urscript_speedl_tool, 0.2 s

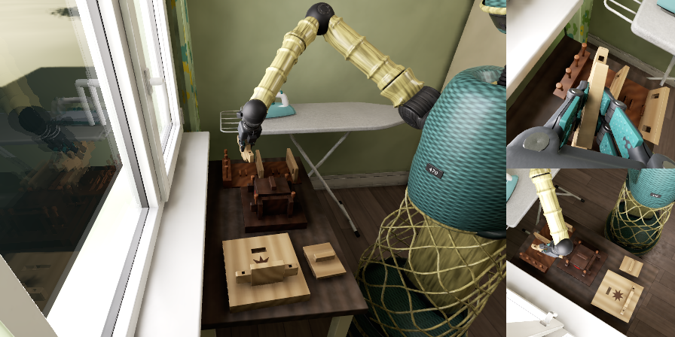R -30 592 1083, -17 84 51, 95 0 31, 18. Camera 1557, 0 55 83, 100 -1 0

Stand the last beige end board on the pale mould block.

speedl(in_tool([-0.190, -0.044, -0.124, 0.44, 0.01, -0.68]), a=5)
rq_move(255)
